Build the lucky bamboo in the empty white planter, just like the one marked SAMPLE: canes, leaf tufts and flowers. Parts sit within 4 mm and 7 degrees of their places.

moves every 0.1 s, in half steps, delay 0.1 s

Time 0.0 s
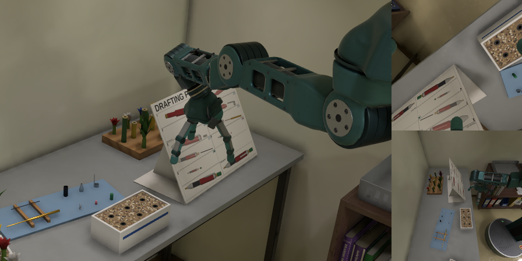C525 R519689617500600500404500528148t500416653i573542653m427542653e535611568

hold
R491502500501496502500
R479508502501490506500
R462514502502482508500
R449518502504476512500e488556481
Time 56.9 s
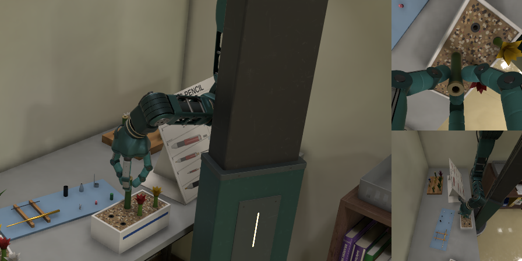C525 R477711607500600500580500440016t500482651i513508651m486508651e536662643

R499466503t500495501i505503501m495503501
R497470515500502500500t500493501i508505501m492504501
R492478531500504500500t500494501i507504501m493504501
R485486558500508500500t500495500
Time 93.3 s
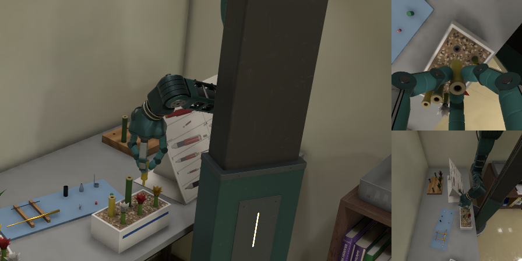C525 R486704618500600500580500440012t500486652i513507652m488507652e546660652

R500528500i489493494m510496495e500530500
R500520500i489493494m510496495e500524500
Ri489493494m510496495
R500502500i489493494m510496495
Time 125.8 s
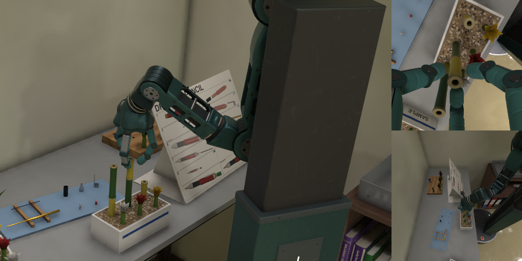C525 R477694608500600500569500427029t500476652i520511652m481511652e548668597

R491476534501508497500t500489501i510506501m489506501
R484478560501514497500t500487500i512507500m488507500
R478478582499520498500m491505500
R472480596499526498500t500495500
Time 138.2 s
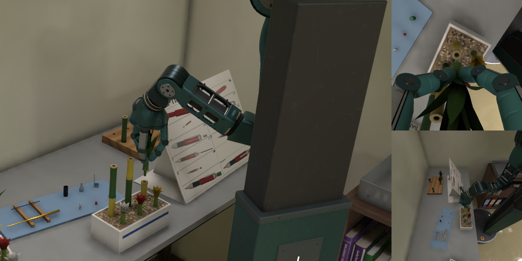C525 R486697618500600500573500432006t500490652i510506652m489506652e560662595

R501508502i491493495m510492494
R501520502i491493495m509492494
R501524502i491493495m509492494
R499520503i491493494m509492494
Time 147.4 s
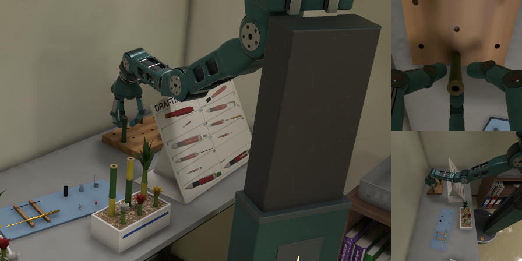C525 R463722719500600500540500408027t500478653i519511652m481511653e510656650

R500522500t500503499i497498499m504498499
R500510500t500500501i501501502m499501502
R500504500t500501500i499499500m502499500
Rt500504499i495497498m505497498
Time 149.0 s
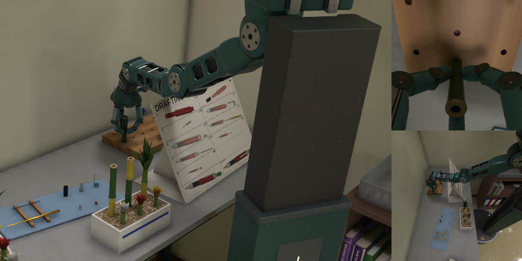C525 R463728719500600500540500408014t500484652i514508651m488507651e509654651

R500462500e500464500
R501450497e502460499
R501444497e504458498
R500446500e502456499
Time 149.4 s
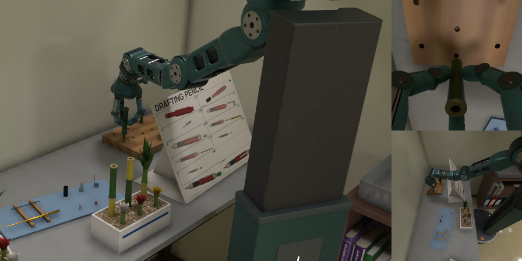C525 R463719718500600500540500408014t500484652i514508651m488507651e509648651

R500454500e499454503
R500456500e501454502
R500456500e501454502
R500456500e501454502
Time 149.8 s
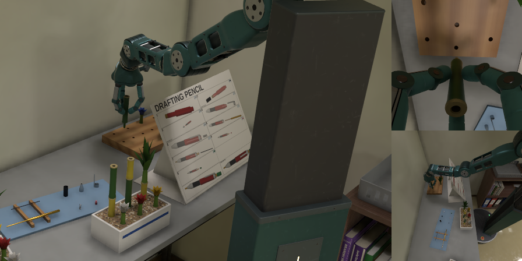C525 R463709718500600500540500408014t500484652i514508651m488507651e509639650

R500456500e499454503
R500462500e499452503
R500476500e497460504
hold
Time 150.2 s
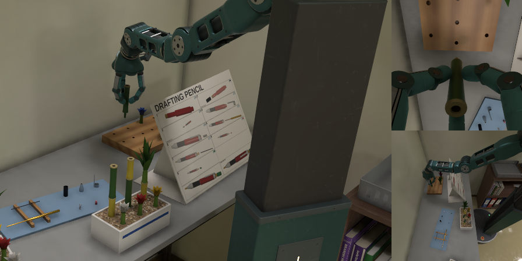C525 R463701718500600500540500408014t500484652i514508651m488507651e509629651

hold
hold
hold
hold
R502492483
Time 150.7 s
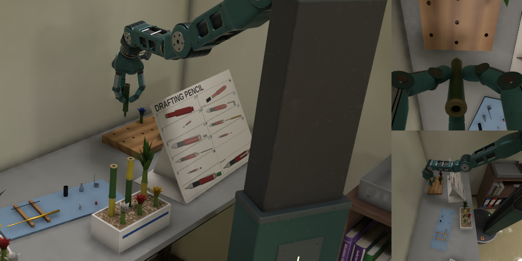C525 R463700719500600500540500408014t500484652i514508651m488507651e509627651

R505484463498498501500
R508478437498496501500
R509474418499494498500t500506497i494496497m507496496
R508474403498494496500t500507497i493495497m508496496
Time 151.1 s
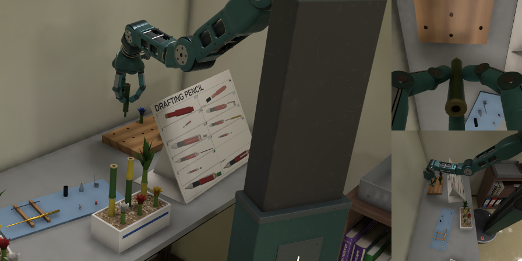C525 R464698714500600500541500409014t500484652i514508651m488507651e512636644

R505476398496492497500i493495496m509495495
R501476395495490496500t500507497i493495497
R501478395495488494500
R500476396495486494500i493495497m508496496
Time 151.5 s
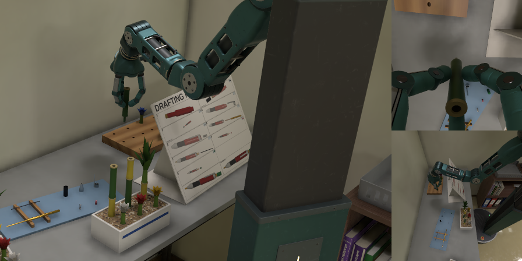C525 R465693693501600499545499411013t500484651i513508651m488507651e518647629

R501476398495486496500
R504474396495486496500
R508474394495486496500
R510474398496486497500
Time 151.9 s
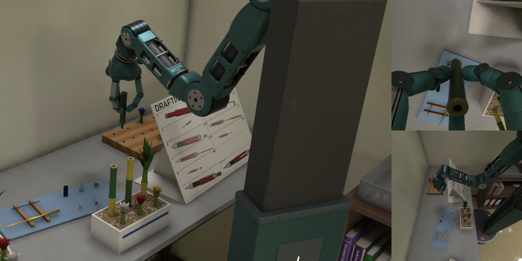C525 R465687669505600497555495416013t500484651i513508652m488507651e521652618

R512472399499488498500
R517472399500490500500
R521470398501490502500
R523470398501492502500
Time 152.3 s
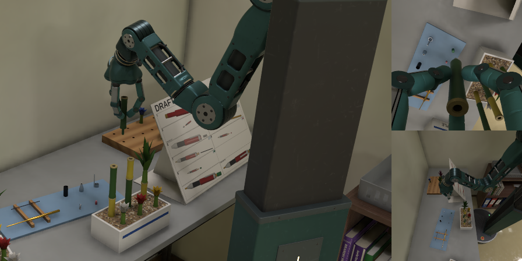C525 R468681647505600497562494422013t500484651i513508652m488507651e526656609

R523472398501492502500
R524472399501494502500
R523474402500494504500
R520476410500496504500i493495496m508496496
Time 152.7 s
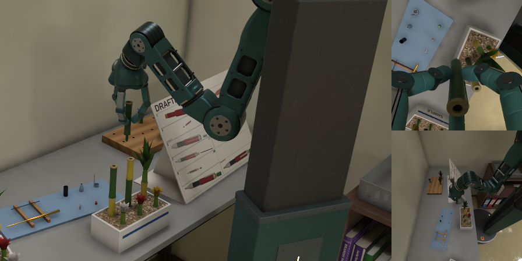C525 R473675626504600499566497425013t500484651i513508652m488507651e532658601

R520482422499496503500
R515488442499498503500
R510496463
R504500482
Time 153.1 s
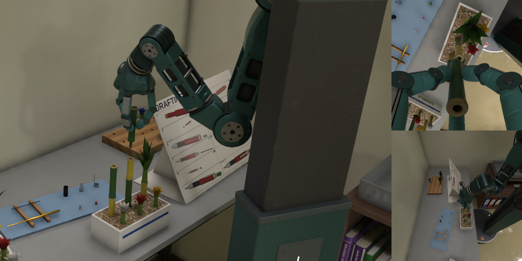C525 R477671610500600500568500427013t500484651i513508652m488507651e536659597

R500500496500498500500
hold
hold
R501510502i493495496
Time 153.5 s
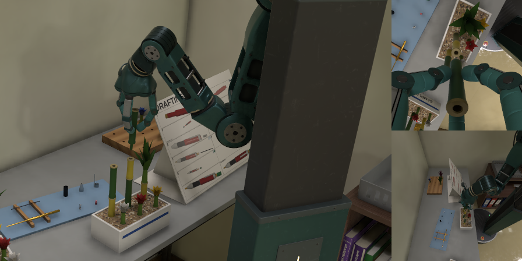C525 R477671607500600500569500428013t500484651i513508652m488507651e537659596

R503520501i493495496
R503524501i493495496
R503522501i494495496
R501518502i494495496
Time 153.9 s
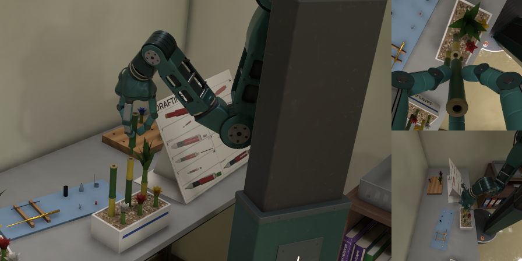C525 R477674608500600500569500428013t500484651i513508652m488507651e540659596

R501514502i494495496
R500510500i494495497m508496496
R500510500i494495497m508496496
Ri494495497m508496496
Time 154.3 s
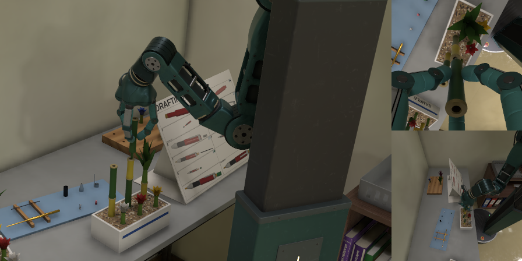C525 R478677608500600500569500428013t500484651i513508651m488507651e542660596

Ri494495497m508496496
Ri494495497m508496496
Ri494495497m508496496
R500504500i494495497m508496496
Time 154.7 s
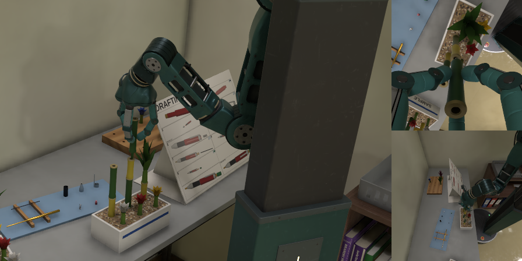C525 R478678608500600500569500428013t500484651i513508651m488507651e543660596

R500494500i494495497m508496496
R500482500t500507496i494495497m508496496
R500474500i494495497m508496496
R500474500i494494497m508496496
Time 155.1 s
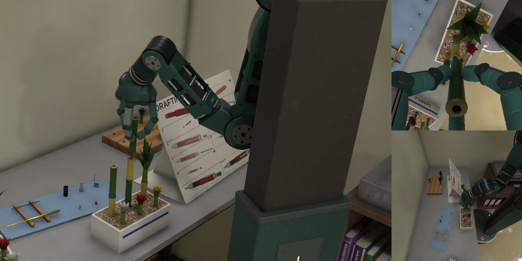C525 R478676608500600500569500428013t500484651i513508651m488507651e541660596

R500484500i494494497m508496496
Ri494494497m508496496
Ri494494497m509496496
Ri494494496m509496496
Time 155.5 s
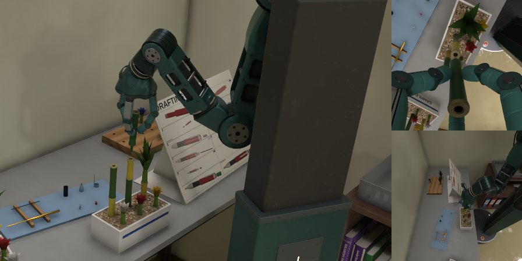C525 R477673608500600500569500428013t500484651i514508652m488507651e539659596

R500502500i493494496m509496496
R502512499i493494496m509496495
R504522498i494494496m509496495
R502522499i494494496m509496495
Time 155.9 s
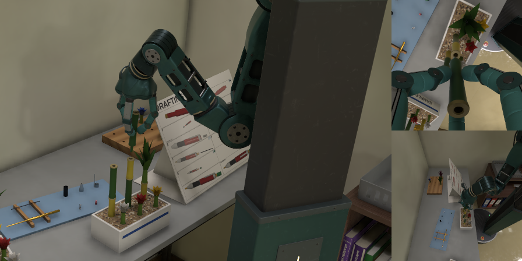C525 R478674608500600500569500428013t500484651i513508652m488507651e539659596

R500516500i494494497m508497496
R500514500i494494497m508497496
R500512500i494494497m508497496
R500508500t500506498i495495497m507498497
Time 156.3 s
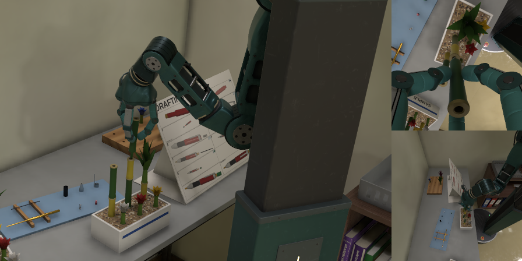C525 R478677608500600500569500428013t500484651i514508652m488507651e543660596

Rt500505498i496496498m505499498
Ri496496498m505499498
Ri496496498m505498498
Ri496496498m505498498
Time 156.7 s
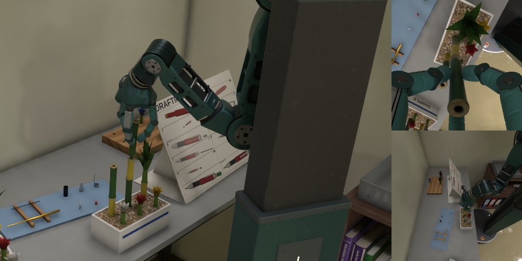C525 R478679608500600500569500428014t500484651i514508652m488507651e543660596

R500504500i496496498m505498498
R500510500i496496497m506498497
R500514500i496495497m506498497
R502514499i495495497m506498497
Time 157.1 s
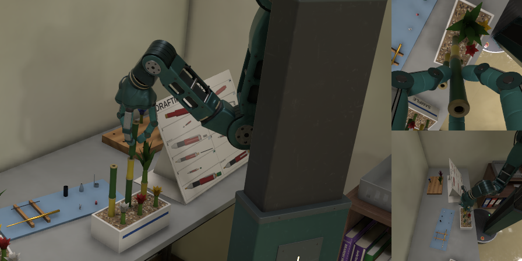C525 R478679608500600500569500428014t500484651i514508652m488507651e544660596

R500512500i495495498m506498497
R500510500t500504498i496496498m505498498
Rt500501499i499499499m502499499
Rt500499500i501500500m499500500
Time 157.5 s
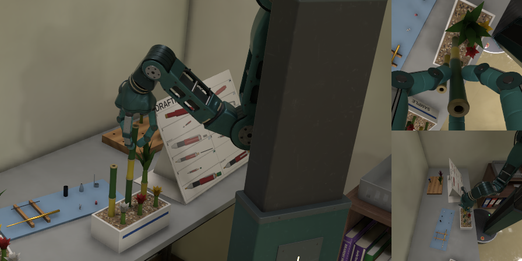C525 R478682608500600500569500428014t500484651i514508652m488507651e546660596

Rt500499500
hold
hold
R500492500t500497500i503502500m497502500
R500484500t500493500i506504500m492504500
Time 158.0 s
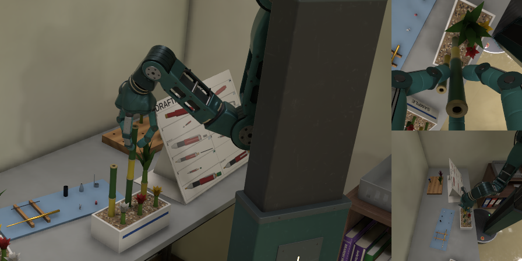C525 R478682608500600500569500428016t500482651i515508652m487508651e546660596

R500474500t500494501i506504500m492504501
R500466500
R500452500
R496444502t500497500i503502500m497502500
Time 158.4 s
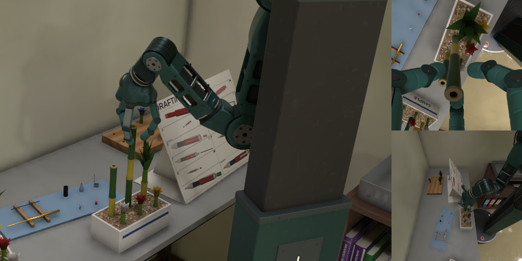C525 R478676607500600500569500428031t500476652i521512652m479512652e543660596

R483458511500504500500t500491500i508504500m492505500
R468482526500508500500t500487500i512507500m488507500
R453500548500514500500
R443504568500520500500t500494500
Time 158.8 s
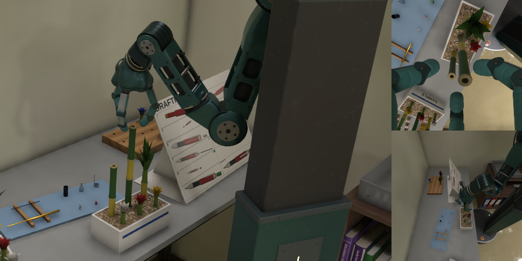C525 R474669611500600500566500425051t500465652i529517652m471517652e533658597

R449504588500528500500
R463504601501534502500
R484502608501538502500
R501500610501538502500
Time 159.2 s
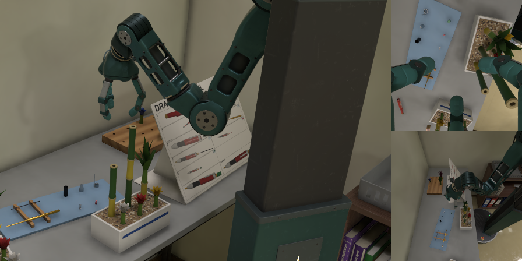C525 R464670630500600500549500413060t500462652i533519652m467519652e523656602

R519498610502538504500
R530500609504536503500
R538500607503534501500
R543500604502530499500
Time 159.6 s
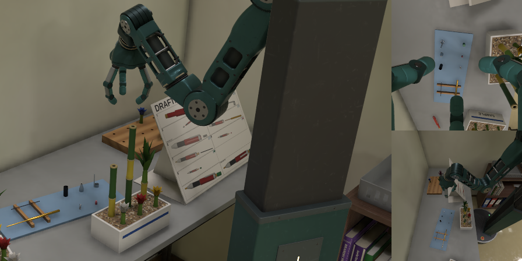C525 R469670653498600500524501403060t500462652i533519652m467519652e520653611

R547498602502528499500
R549500601502526499500
R549502601503524501500
R549504601502524499500
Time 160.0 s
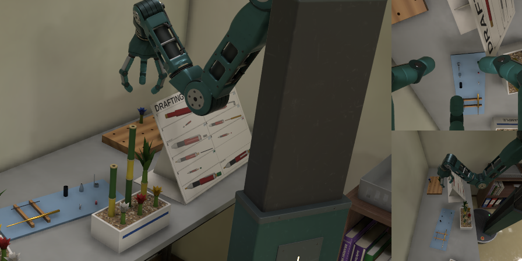C525 R479670675499600501504501400060t500462652i533519652m467519652e521651620

R545504603502522499500
R542504602500518500500
R541508603500516500500
R535510606502514499500
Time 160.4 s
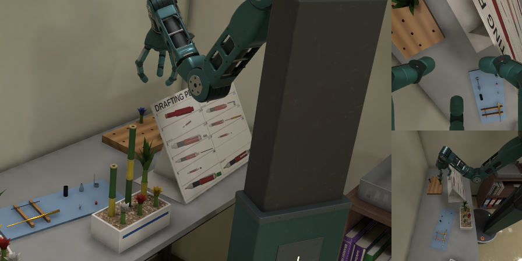C525 R489671696499600500489500401060t500462652i533519652m467519652e522648631

R529514607502512499500
R522516606500510500500
R514518599500506500500
R505520588
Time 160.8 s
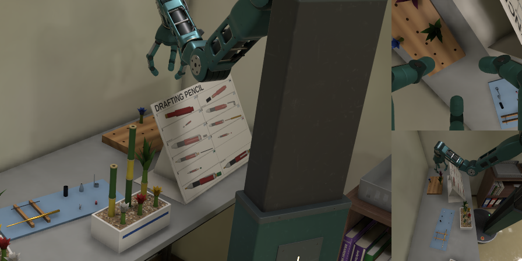C525 R495674718499600499480499402060t500462652i533519652m467519652e522640645

R500520564
R495516539502500499500
R495508516
hold
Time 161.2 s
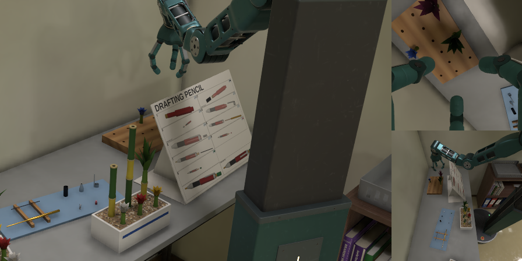C525 R495678730500600499480499402060t500462652i533519652m467519652e521631654

R497500499
hold
hold
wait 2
R499504498
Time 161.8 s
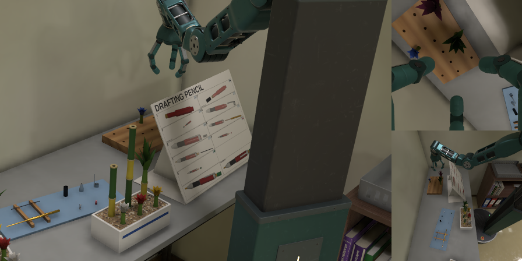C525 R495678731500600500480500402060t500462652i533519652m467519652e521630655

R501516497e500516500
R502532499e500532500
R500546500e500542500
R499552503e500542500
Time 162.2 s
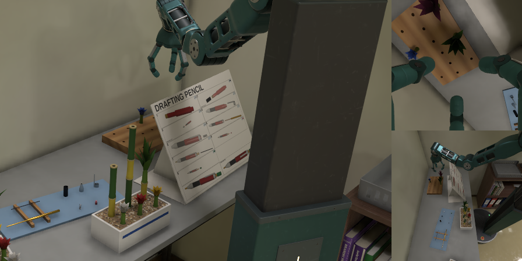C525 R495682730500600500480500402060t500462652i533519652m467519652e521633655

R500546500e500542500
R500540500e500542500
R500540500e500542500
R500542500e500542500
